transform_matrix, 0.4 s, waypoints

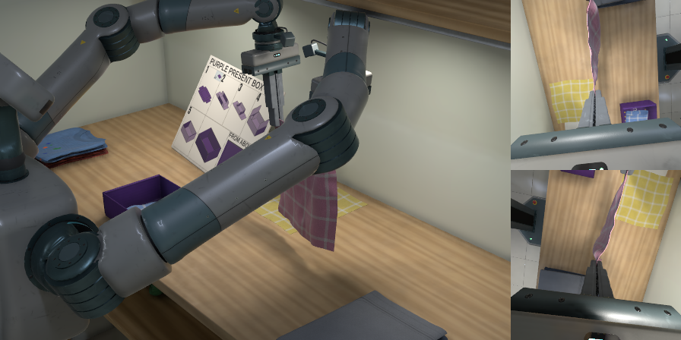R 683 -139 1090, -4 12 -99, 100 6 -3, 2. L 703 72 1092, 1 -10 -99, -100 0 -1, 2. Base. Camera -379 -1306 1754, 54 73 -41, 80 -60 -3
right matrix: -0.056 0.998 -0.037 0.683 0.992 0.060 0.116 -0.139 0.118 -0.030 -0.993 1.090; gripper: 0.002
left matrix: -0.002 -1.000 0.010 0.703 -0.995 0.001 -0.103 0.072 0.103 -0.010 -0.995 1.092; gripper: 0.002
base: 0.000 0.000 0.000

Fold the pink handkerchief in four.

right matrix: -0.038 0.999 -0.034 0.672 0.993 0.041 0.115 -0.143 0.116 -0.029 -0.993 1.064; gripper: 0.000
left matrix: -0.002 -1.000 0.016 0.675 -0.995 0.001 -0.105 0.075 0.105 -0.016 -0.994 1.063; gripper: 0.000
base: 0.000 0.000 0.001
